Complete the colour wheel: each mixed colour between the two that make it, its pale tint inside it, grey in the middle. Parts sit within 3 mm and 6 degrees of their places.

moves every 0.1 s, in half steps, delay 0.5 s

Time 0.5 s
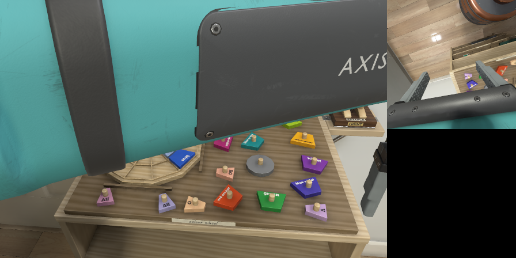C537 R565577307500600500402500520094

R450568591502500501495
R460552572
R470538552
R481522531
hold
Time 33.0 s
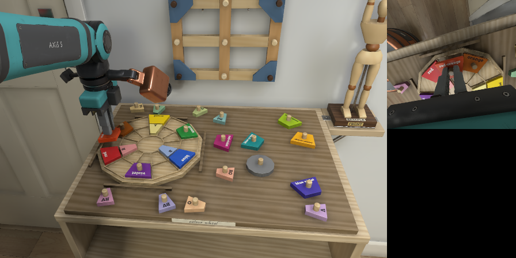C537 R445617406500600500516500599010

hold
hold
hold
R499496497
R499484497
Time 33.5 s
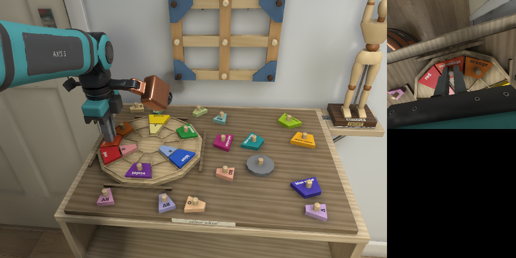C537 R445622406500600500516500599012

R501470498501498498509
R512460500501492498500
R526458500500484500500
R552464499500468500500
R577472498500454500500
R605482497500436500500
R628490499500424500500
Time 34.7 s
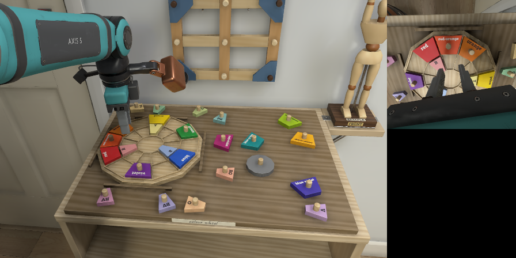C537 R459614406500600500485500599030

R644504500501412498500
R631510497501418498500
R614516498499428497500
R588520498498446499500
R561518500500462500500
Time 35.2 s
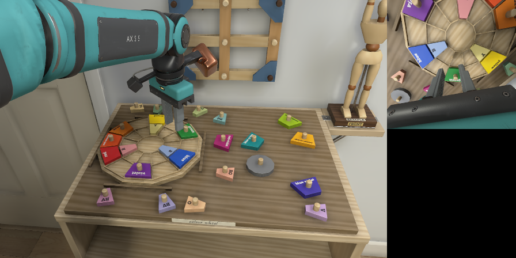C537 R490614407500600500429500570030

R533512499500480500500
hold
hold
hold
hold
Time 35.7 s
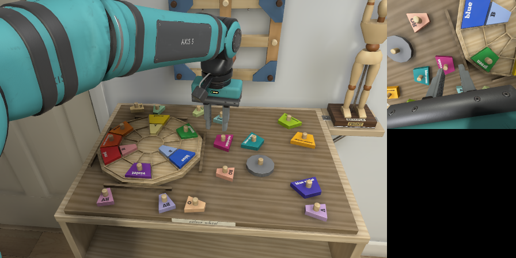C537 R515617407500600500403500525030

hold
hold
R497496501
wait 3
R498510496
R498522496
R497530498
R498530499
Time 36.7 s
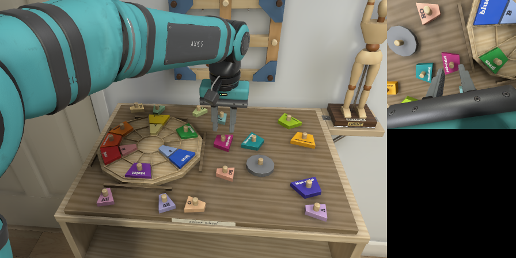C537 R518619407500600500402500519030

R498524499
R498518499
R498510499
R498506499500498500469
hold
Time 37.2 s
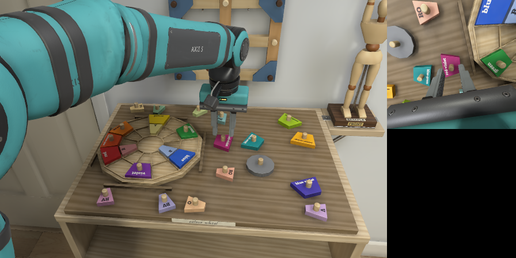C537 R517623407500600500402500519030

hold
hold
R498494499
R497474498
R497450498501502498500
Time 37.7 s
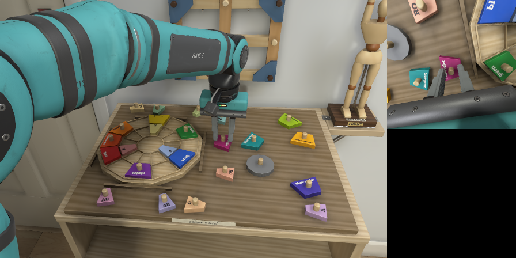C537 R517626407500600500402500518016

R490432494501508498500
R479430492501518498500
R460442485500534500500
R441456477500550500500
R420472469500568500500
R403486463500580500500
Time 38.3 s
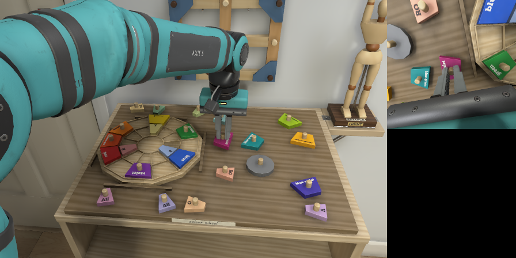C537 R517623407500600500402500518010

R396494459500588500500
R392498459500592500500
R393498457500594500500
R392498459500594500500
R392498459502594501500
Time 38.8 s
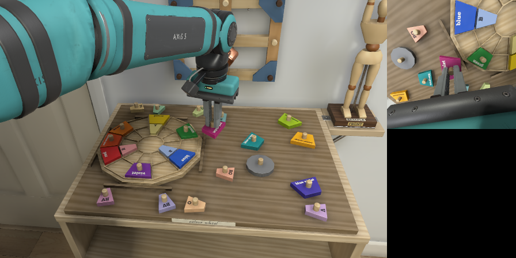C537 R509612403500600500410500544010

R392498459502594501500
R393498457501594503500
R394502458499594502500
R401504462499586502500
R412510467499576502500
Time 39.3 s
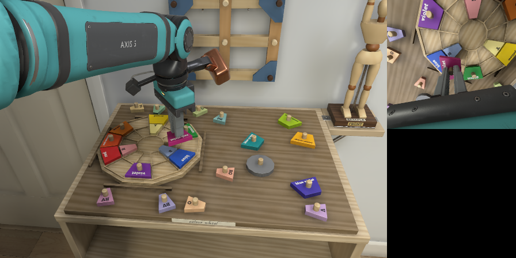C537 R487612395501600500456500590010

R433510475499558502500
R455510481499540502500
R476506490500522500500
hold
hold
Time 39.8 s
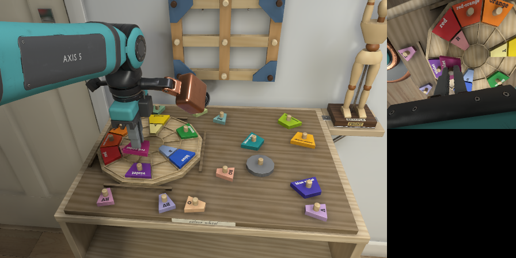C537 R465613387501600500523499597010

hold
hold
hold
hold
R502498497
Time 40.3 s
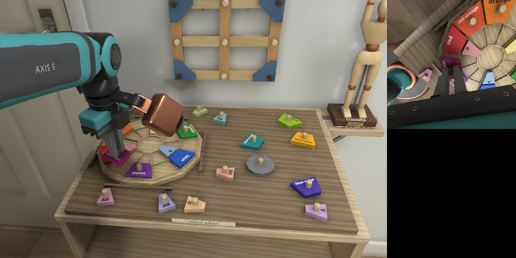C537 R455615383501600500550500587010

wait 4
R500510500
R500524500500502500500
R500534500
R499534497
R499528497
R499520497
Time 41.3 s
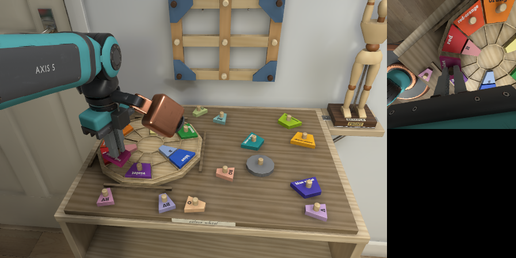C537 R455615383501600500550500587010

R500510500
R500504500500500500511
hold
R499500497
hold
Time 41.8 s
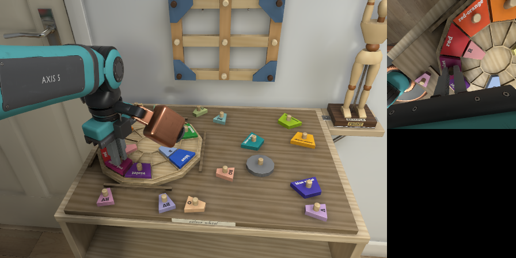C537 R455621383500600500551500586010

R499496497
R499484497
R503470499500500500508
R513460501
R531458507
R557466514
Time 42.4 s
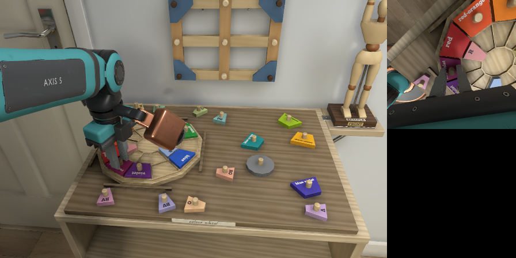C537 R455623383500600500551500586021

R585474522
R619484532
R644490538
R660496543
R664498543
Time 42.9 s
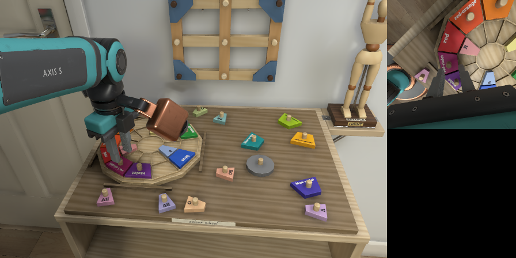C537 R458617384500600500551500586029

R667498542
R667498542
R667500542
R664504543
R650512539
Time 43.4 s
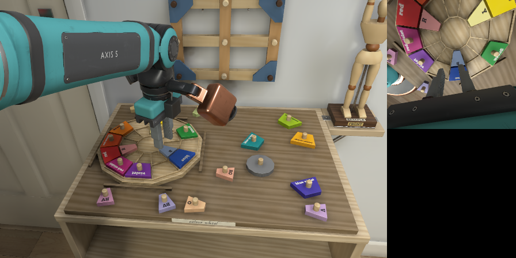C537 R485614391500600500550500586029

R632518535
R599522526
R569518517
R537512509
R517502503
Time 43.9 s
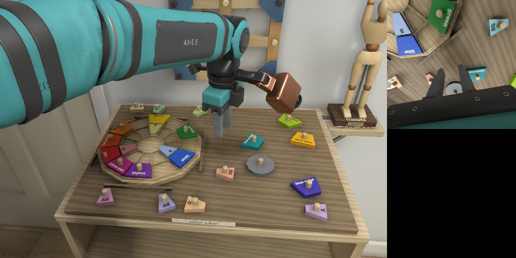C537 R519615401500600500550500586029

hold
hold
hold
hold
hold
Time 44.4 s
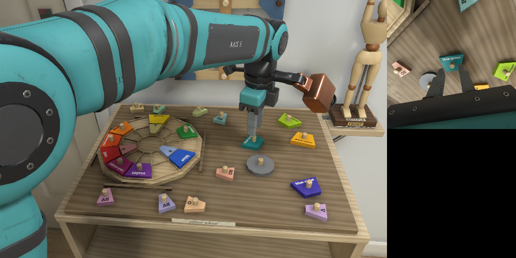C537 R537619405500600500550500586029

R496498500
hold
hold
R497496498
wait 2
R498510499
R498522499
R498532499
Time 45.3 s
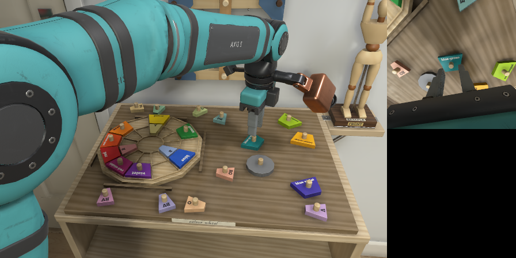C537 R537619405500600500551500586029

R497530498
R497524498
R497518498
R498510499
R498504499500500500470
R498500499
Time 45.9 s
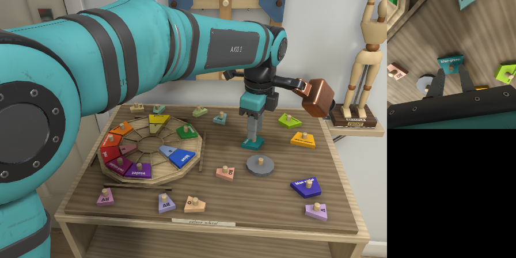C537 R537623405500600500551500586029

hold
hold
R498494499
R498474499
R498452499
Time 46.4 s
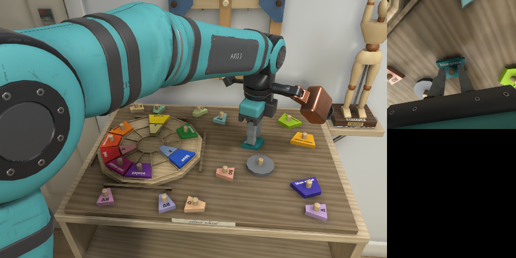C537 R537626405500600500551500586015

R495432497503492499500
R490430496500482500500
R483442497500462500500
R476456497500446500500
R467474496500426500500
R461484495500412500500
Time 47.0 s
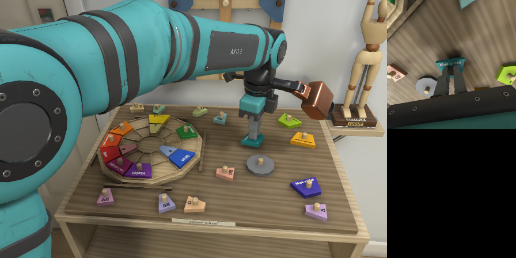C537 R537622405500600500550500586010

R458494492500402500500
R457498494500398500500
R457498494502396501500
R457496494502396501500
R457496494502396501500
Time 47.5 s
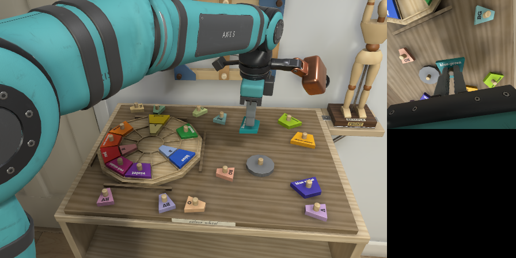C537 R533612405500600500518500598010

R457498494500396500500
R457498494500396500500
R458498492500396500500
R456496491500396500500
R455496493500396500500
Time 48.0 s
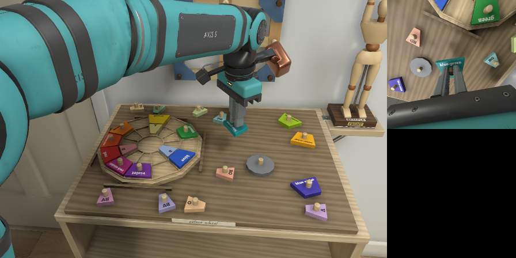C537 R524612404500600500446500584010

R457498494500396500500
R457498494500398500500
R457496494500398500500
R457496494499396502500
R457498494499396502500
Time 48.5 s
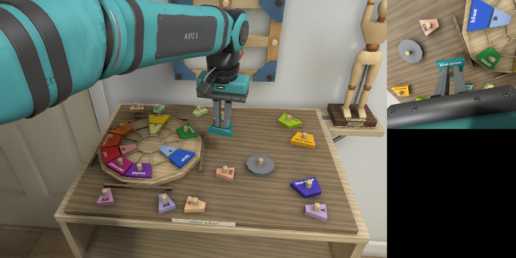C537 R516612403501600500403501523010

R458500492499396502500
R457498494500396500500
R458500492500398500500
R461504495500406500500
R465510495499418502500
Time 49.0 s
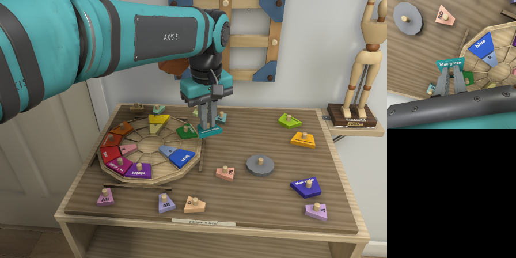C537 R507612402501600500414501449010

R473510498499438502500
R482508496500456500500
R490504496500476500500
hold
R498498499500496500500
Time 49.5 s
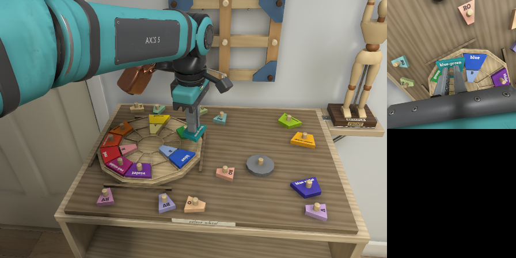C537 R498613401500600501470501405010

hold
R498498499
hold
R498506499
R500518500
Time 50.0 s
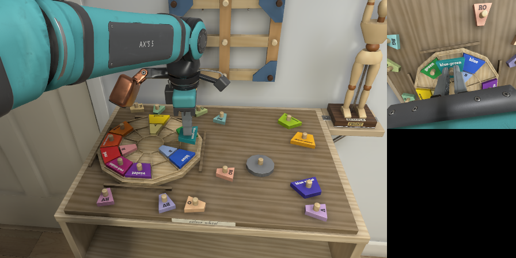C537 R495614400500600500496500400010

R500530500
R501534498
R501530498
R499524497
R498516499
R498508499
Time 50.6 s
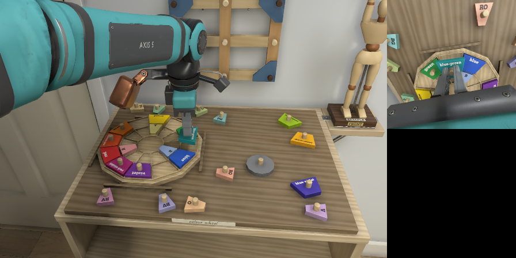C537 R495616401500600500496500400010

R498502499500498500511
hold
hold
hold
R500490500
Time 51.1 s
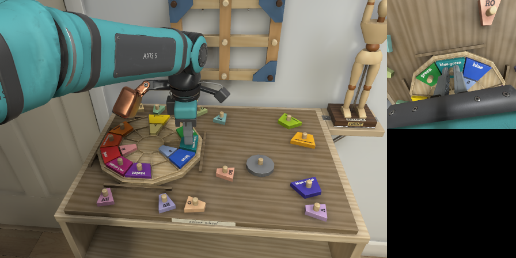C537 R495622401500600500496500400010

R500476500
R506464501500502500508
R515458502
R536462511500504500500
R560468521500506500500
R586478532500508500500
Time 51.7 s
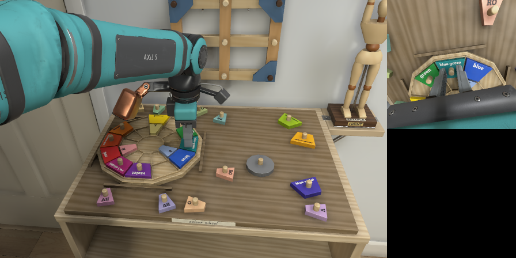C537 R495623401500600500497500400021

R610488543501510498500
R629494547501510498500
R636498549501512498500
R638496551500512500500
R638498551498512499500
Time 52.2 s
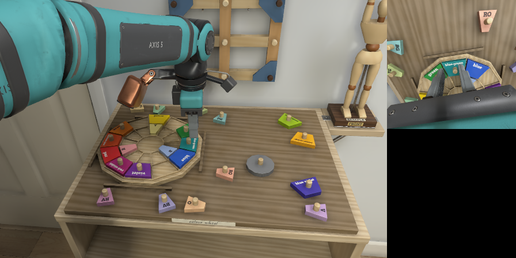C537 R500615402500600500495500400029

R638498551499512497500
R637502552499512497500
R630506548501512498500
R618514545501510498500
R595520536501508498500
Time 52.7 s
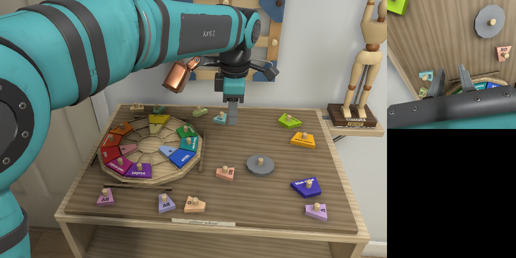C537 R526614412499600500487500401029

R571520525501506498500
R543514515
R521506508
R506500501
hold
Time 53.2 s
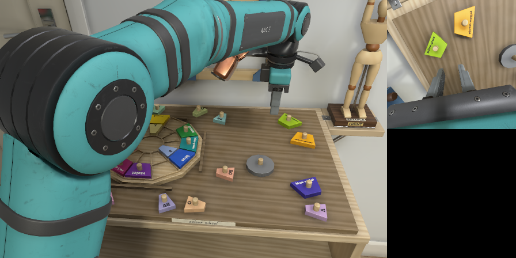C537 R555615423499600500479500402029

hold
hold
R497508498
R497520498
R497530498
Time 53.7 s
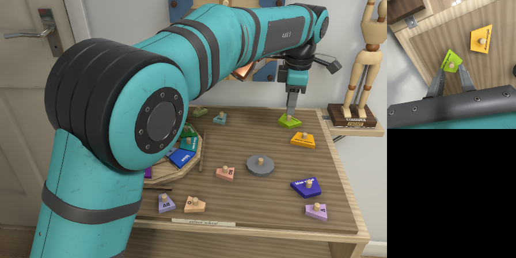C537 R565619427500600500476500403029

R497532498
R498526499
R498518499
hold
R498504499500500500470
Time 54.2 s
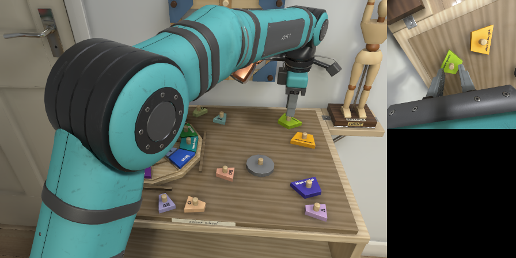C537 R565621427500600500476500403029

hold
hold
hold
R498494499
R498474499
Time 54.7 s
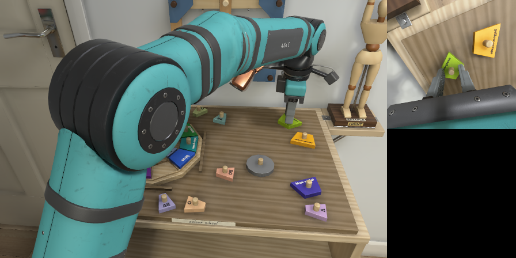C537 R565626427500600500476500403029

R496452500
R483432497
R467430496500498500500
R441440496500494500500
R415456497500490500500
R383472495500488500500
R359484492500486500500
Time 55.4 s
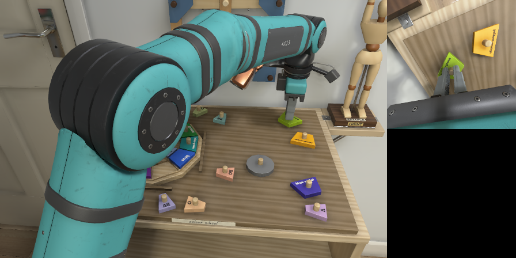C537 R565623427500600500476500403010

R343494492500484500500
R337498493500484500500
R337498493500484500500
R339498494500484500500
R340498492501484503500
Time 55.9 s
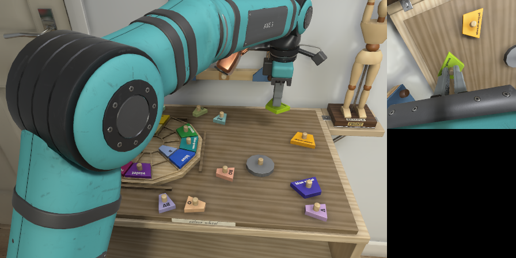C537 R552612426500600500481500402010

R343500492501484503500
R354504492501484503500
R370508492500486500500
R402510495500490500500
R429508496499494502500
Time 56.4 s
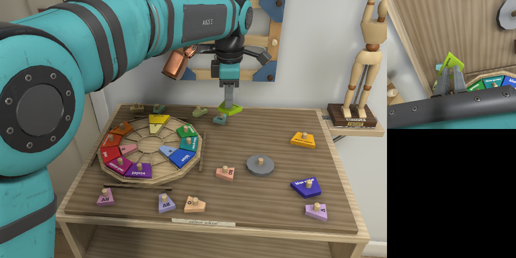C537 R519612425501600500492500400010

R462504497501496503500
hold
hold
hold
hold
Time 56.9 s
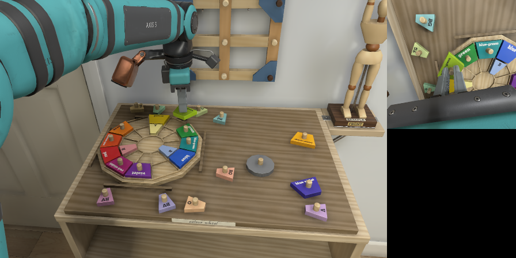C537 R490614424501600500502500400010

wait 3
R500498500
hold
hold
R501510498
R499524497
R499534497
R499534497
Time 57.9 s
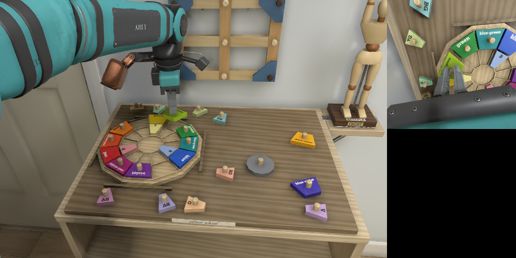C537 R485614424500600500504500400010

R499528497
R501520498
R500512500
R500506500500500500512
hold
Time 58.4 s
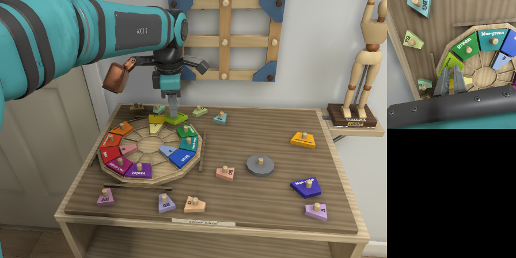C537 R485618424500600500504500400010

hold
hold
R499494497
R499482497
R501470498500500500508
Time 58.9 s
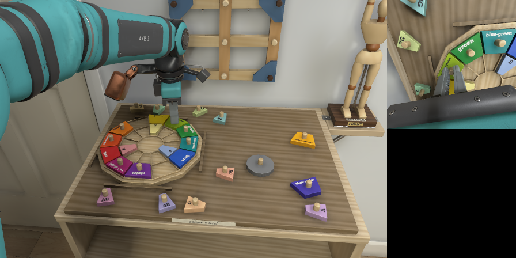C537 R485623424500600500504500400016

R509460496500502500500
R526458493500504500500
R551464487500510500500
R577472482500516500500
R605482478500522500500
R626492472501528498500
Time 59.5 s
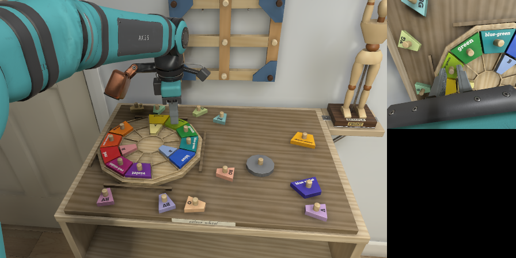C537 R486621424500600500504500400023

R639496469499530497500
R645498468499532497500
R644496469500530500500
R644498469500532500500
R644498469500530500500
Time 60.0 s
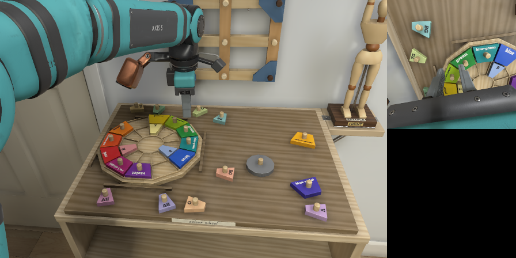C537 R497614422499600500496500400030

R645498468499530497500
R645500468499530497500
R642502468499530497500
R630510473501528498500
R614518476501526498500
